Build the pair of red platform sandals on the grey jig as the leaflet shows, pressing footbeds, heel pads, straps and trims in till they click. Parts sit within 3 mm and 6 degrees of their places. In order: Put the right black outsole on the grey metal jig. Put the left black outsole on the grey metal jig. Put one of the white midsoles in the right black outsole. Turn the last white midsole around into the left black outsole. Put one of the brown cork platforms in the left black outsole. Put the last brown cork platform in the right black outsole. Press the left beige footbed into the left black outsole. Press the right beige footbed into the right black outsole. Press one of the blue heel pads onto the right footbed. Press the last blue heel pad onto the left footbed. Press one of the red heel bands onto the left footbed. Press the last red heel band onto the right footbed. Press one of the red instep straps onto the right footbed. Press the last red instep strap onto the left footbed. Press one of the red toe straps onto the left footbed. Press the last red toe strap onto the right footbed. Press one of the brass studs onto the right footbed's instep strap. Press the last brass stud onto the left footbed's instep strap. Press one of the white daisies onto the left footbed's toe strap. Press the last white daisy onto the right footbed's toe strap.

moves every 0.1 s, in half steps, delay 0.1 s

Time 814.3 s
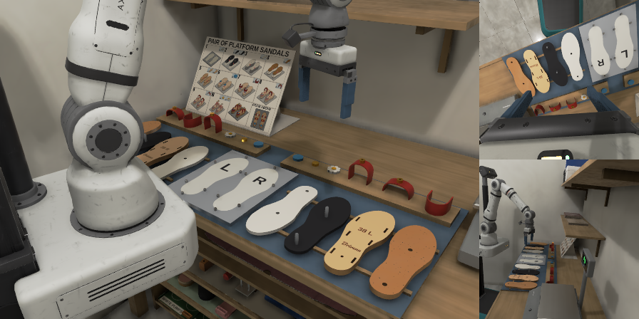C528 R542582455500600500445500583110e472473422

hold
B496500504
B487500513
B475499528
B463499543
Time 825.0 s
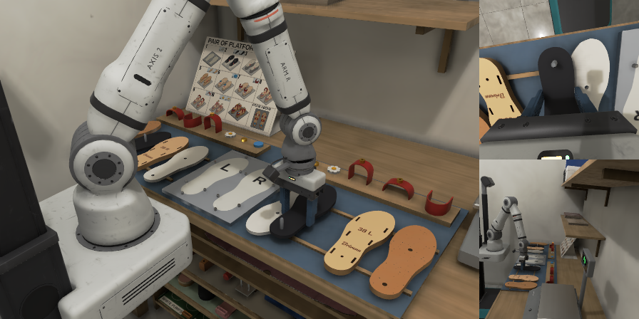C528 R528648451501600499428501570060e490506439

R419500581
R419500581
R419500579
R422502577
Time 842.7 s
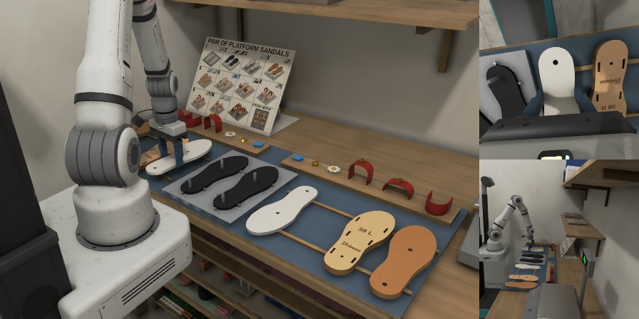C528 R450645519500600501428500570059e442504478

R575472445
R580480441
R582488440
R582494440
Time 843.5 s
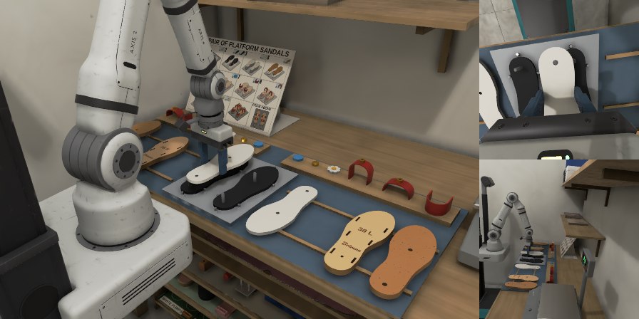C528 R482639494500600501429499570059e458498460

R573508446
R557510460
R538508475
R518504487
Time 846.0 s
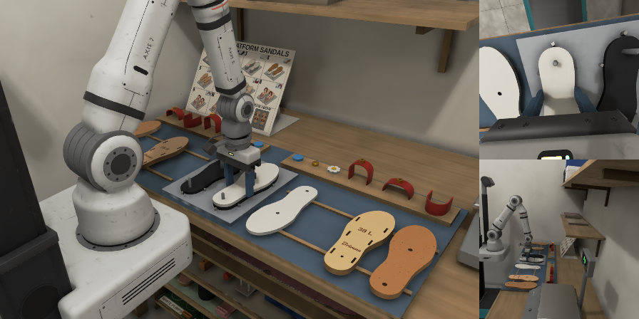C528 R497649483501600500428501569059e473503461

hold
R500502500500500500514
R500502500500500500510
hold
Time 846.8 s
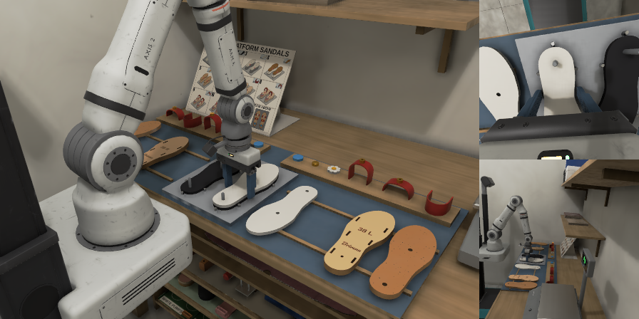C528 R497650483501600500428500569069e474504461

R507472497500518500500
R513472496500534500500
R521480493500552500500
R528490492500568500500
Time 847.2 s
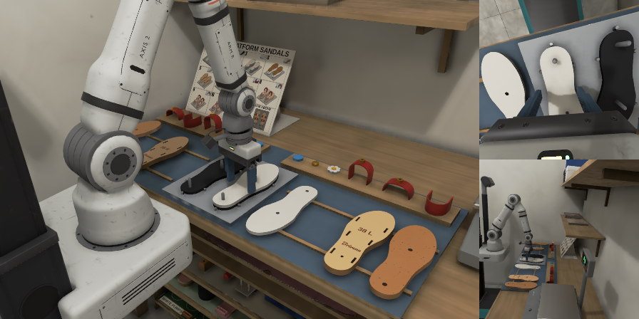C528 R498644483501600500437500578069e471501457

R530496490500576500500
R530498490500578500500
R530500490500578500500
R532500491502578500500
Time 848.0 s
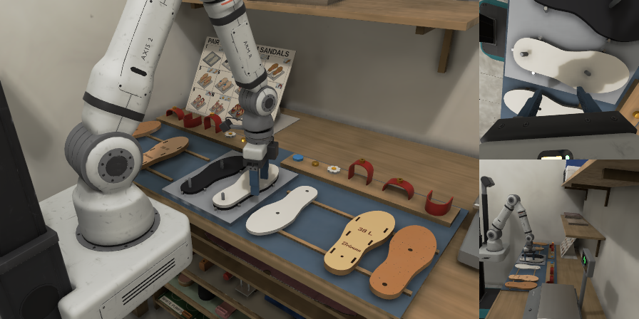C528 R511643478501600500541499591069e476502454

R530500490500578500500
R530498490500578500500
R532498491500578500500
R530500490500576500500
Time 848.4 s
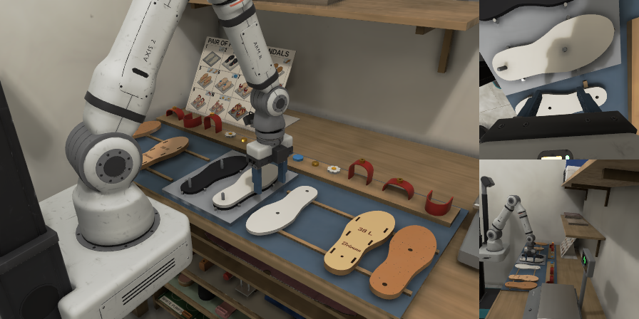C528 R517643477500600500583500555069e479503452

R530500490500576500500
R530498490500578500500
R532498491500578498500
R530500490500578498500
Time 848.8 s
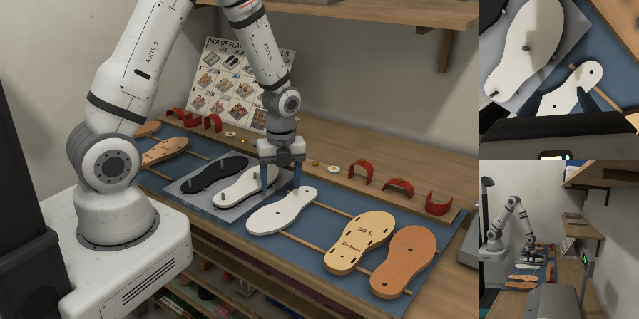C528 R523643475500600500600500502069e482504451

R528500490500576500500
R528498492500570500500
R521498493500552500500
R515498496500534500500
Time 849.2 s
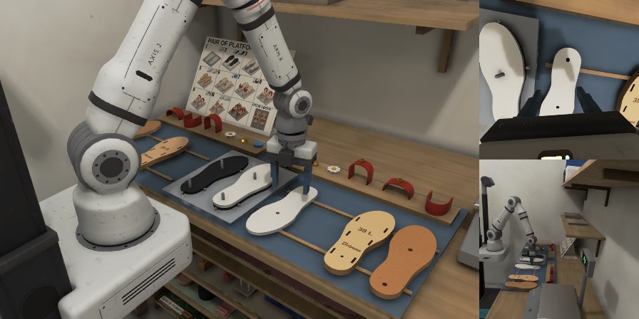C528 R529643472500600500586500450069e485505450

R507500497500516500500
R502500498500506500500
hold
hold
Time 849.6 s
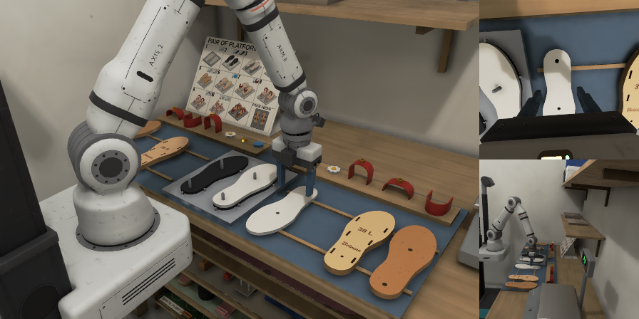C528 R531643472500600500577500436069e486506450

R498504500
R498510500
R500518500
R500524500
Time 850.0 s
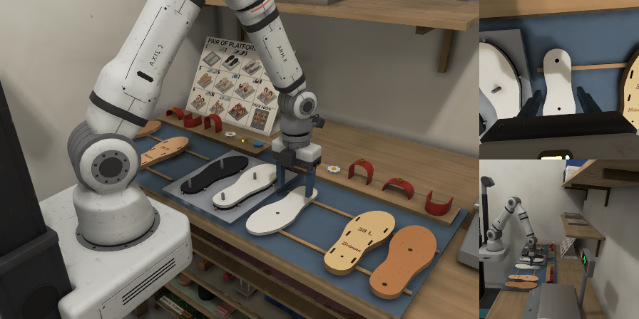C528 R531643472500600500577500436069e487506450

R500528500
R500530500
R500526500
R500520500
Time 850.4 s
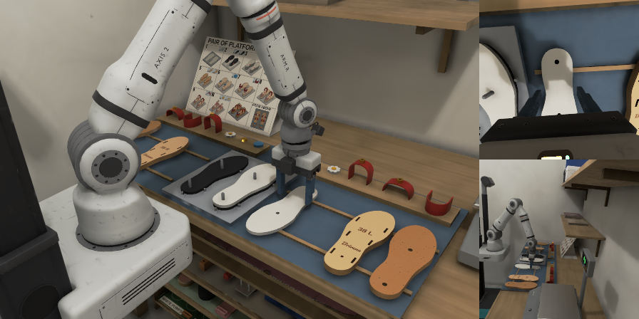C528 R531649472500600500577500436069e491509452

R500514498
R500510498
R500504500
hold
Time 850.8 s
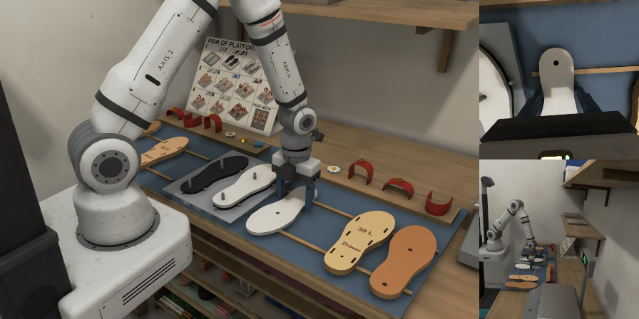C528 R531653472500600500577500436069e493511453

R500498500500500500460
R500498500500500500460
R500500500500500500460
R500500500500500500460
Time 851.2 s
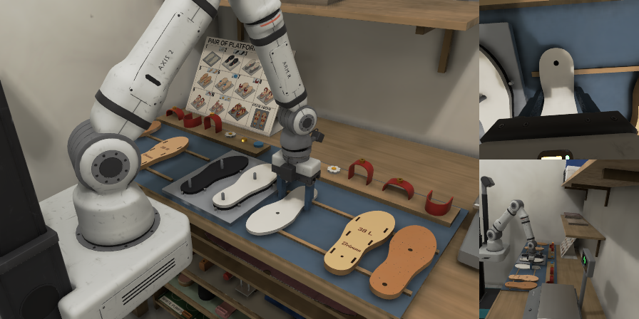C528 R531653472500600500577500436061e493511453

R500500500500500500490
R500500500500500500490
R500500500500500500490
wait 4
R498494500
R498486500500496500500
R491474505500486500500
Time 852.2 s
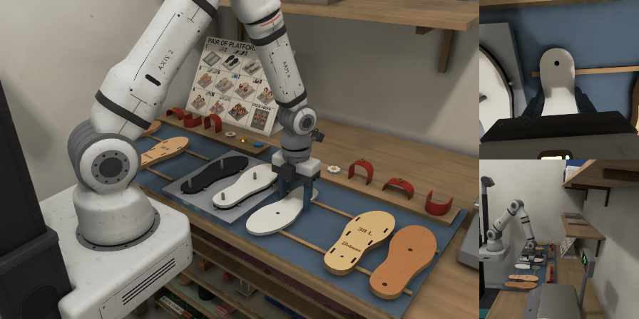C528 R531652472500600500577500436059e493511453

R482466509500472500500
R469464516500454500500
R459464520500438500500
R454466523500430500500
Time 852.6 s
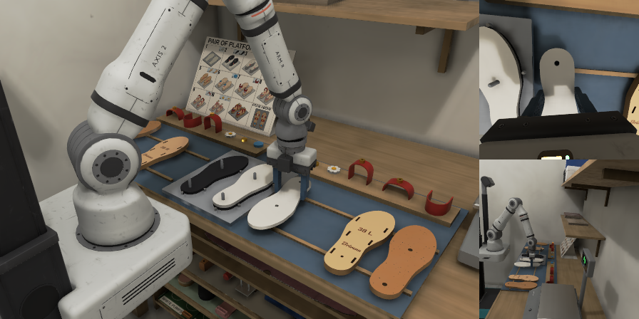C528 R528646474501600500588500453059e487507452

R452470525500426500500
R452478525500426502500
R454484525500426502500
R454492525500426500500
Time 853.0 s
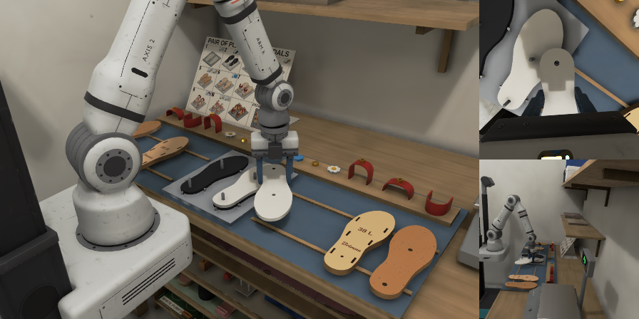C528 R518640479501600500600499504059e477502452

R452498525500426500500
R452500525500426500500
R452498525500426502500
R454498523500426502500
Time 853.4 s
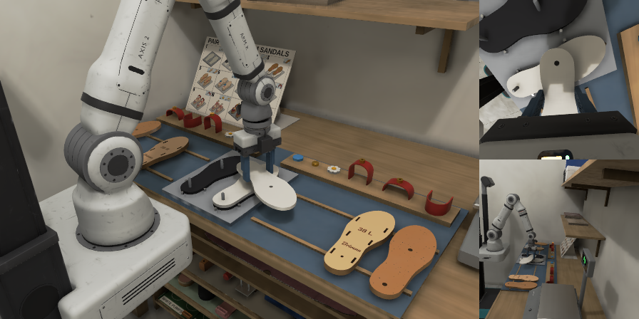C528 R508639484501600500584499555059e472500454

R452500523500426500500
R452500525500426500500
R452500525500426500500
R454500523500426500500
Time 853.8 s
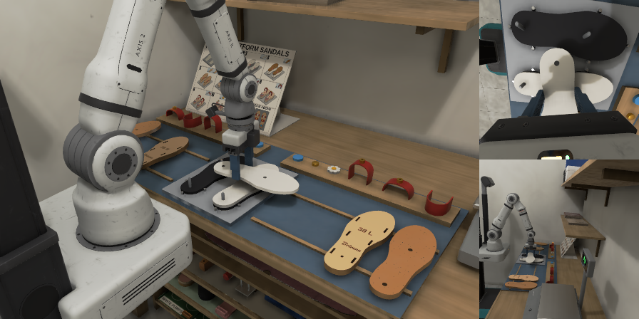C528 R498639490501600500543500590059e467499457

R454500523500426500500
R454498525500426502500
R452500525500426502500
R452502525500426500500
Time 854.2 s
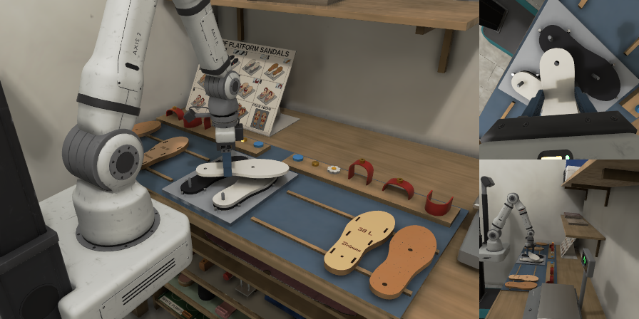C528 R488639495501600500490500600059e462498460

R452502525500428500500
R454504523500430500500
R459508520500434502500
R469508516500450502500
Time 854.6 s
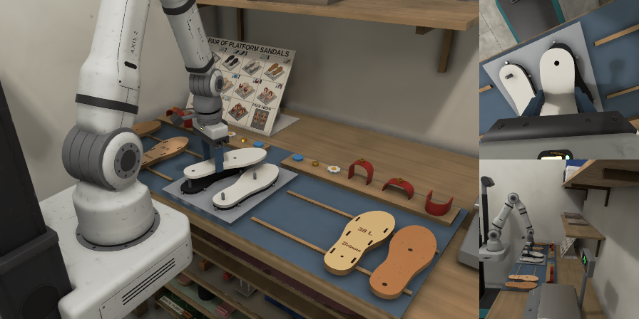C528 R478639500501600500441501581059e457498463

R480506511500468500500
R489502506502484500500
hold
R500500500
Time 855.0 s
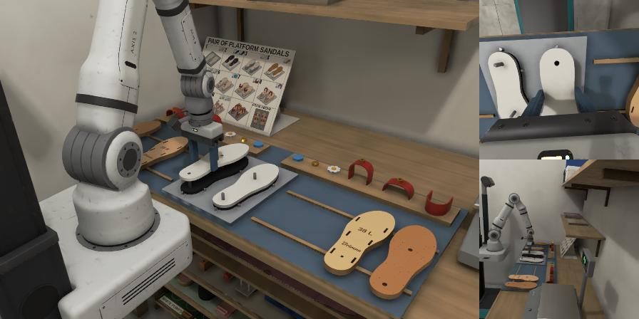C528 R473641503500600500422500562059e455499465

hold
hold
R500502498
R500506498
R500510500
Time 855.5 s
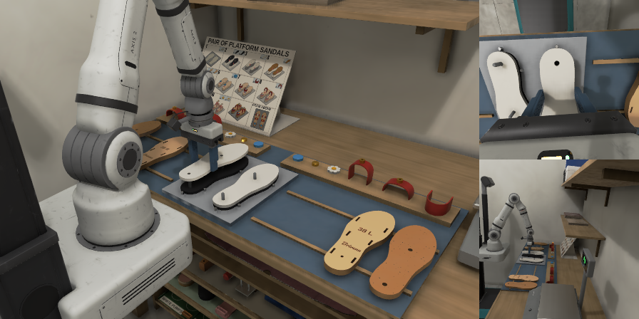C528 R473641503500600501422500562059e455499465

R500510500
R500510500
R500508500
R500508500
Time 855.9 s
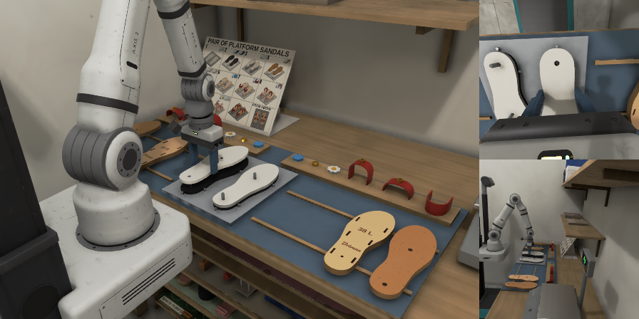C528 R473643503500600501422500562059e456500467

R500510500
R500510500
R500510500
R500510500
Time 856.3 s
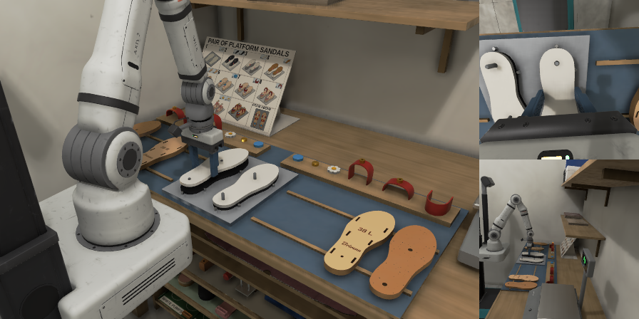C528 R473645503500600501422500562059e457502469

R500510500
R500508500
R500508500
R500510500
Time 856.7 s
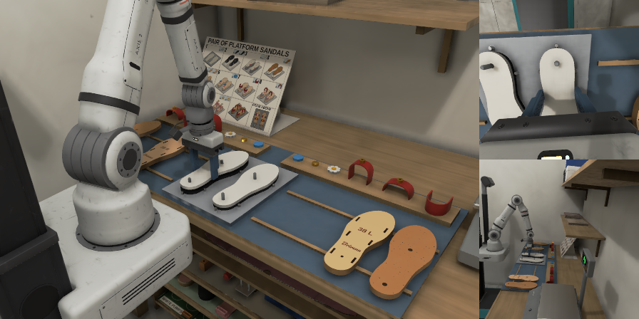C528 R473648503500600501422500562059e458503471

R500510500
hold
hold
hold
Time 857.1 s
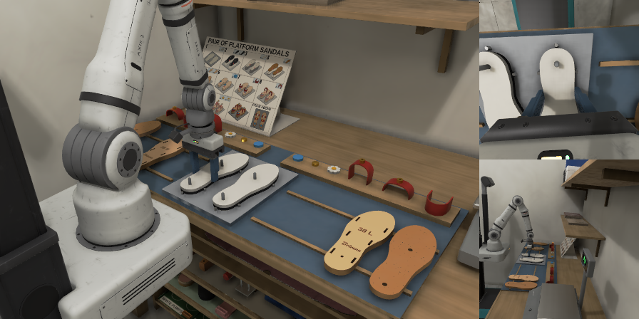C528 R473649503500600500422500562059e459504473

R500500500500500500515
R500500500500500500511
hold
hold
hold
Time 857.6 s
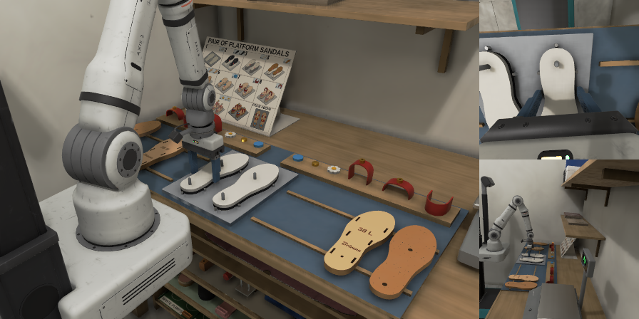C528 R473649503500600500422500562070e459504473

hold
R500494500
R498486500
R491476507
R479468519
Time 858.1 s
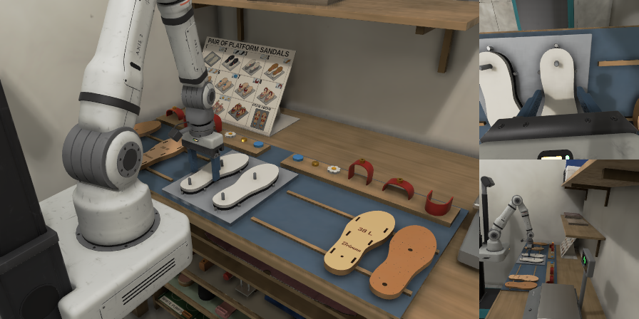C528 R473647503500600500422500562070e458503472

R462472537
R443484554
R429494566
R424498572
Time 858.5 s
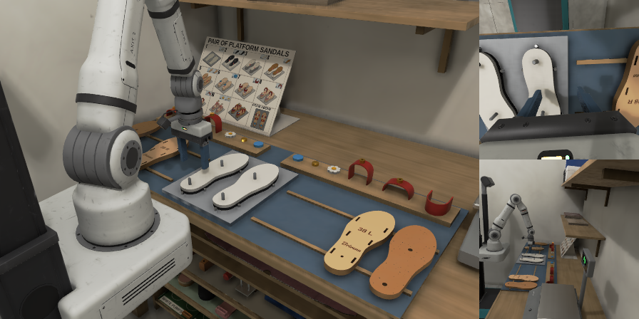C528 R464643512500600500422500562070e452501471

R424498572
R424500574
R422502573
R422500573
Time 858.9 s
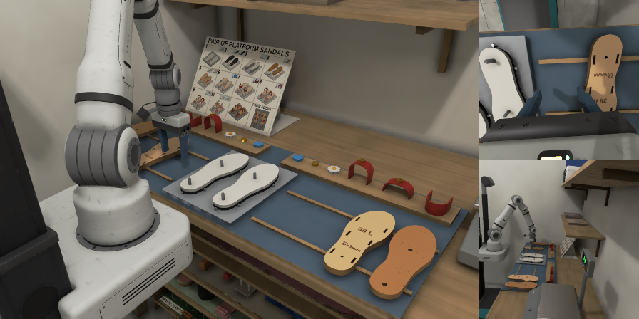C528 R448643527501600500422500562070e443504478

R424498574
R424500574
R424500574
R424500572
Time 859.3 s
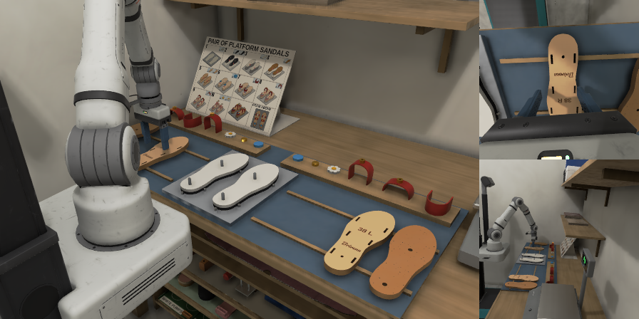C528 R432643543500600500422500562070e434509485

R424500572
R422500571
R422500573
R424498574
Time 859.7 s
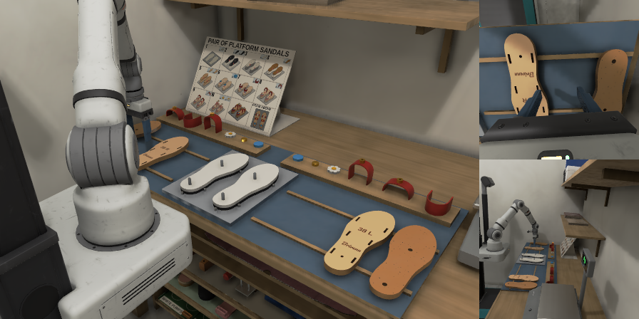C528 R416642558500600500422500562070e426516493

R426498572
R429500568
R439500556
R458500540
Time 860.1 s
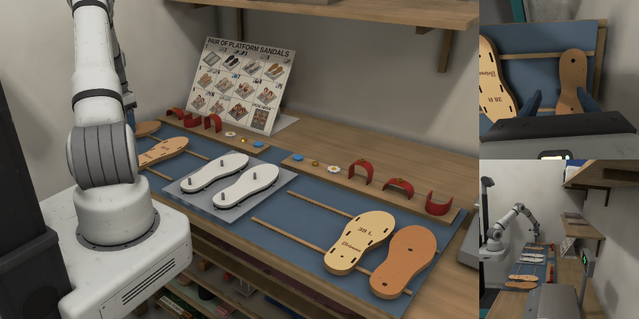C528 R401642573500600500422500562070e418526500

R476500523
R490500511
hold
hold
